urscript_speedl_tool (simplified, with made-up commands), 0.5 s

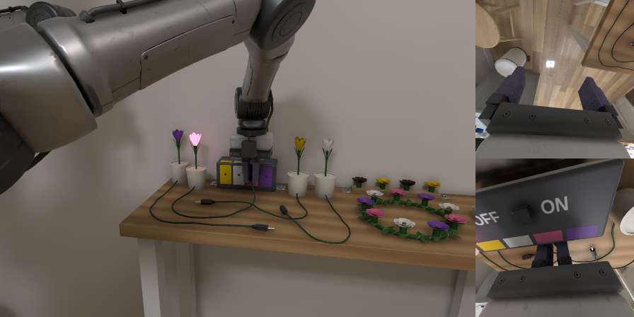R 32 262 760, 0 100 -1, 98 0 -19, 10. L -358 101 700, 0 100 0, 98 0 -18, 94. Base. Camera 310, 0 28 96, 100 0 0

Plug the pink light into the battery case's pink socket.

right: speedl(in_tool([-0.020, -0.001, 0.004, 0.00, 0.00, 0.00]), a=5)
right: rq_move(254)
left: speedl(in_tool([0.000, 0.000, 0.000, 0.00, 0.00, 0.00]), a=5)
left: rq_move(0)
set_base([0.001, 0.000, 0.001])
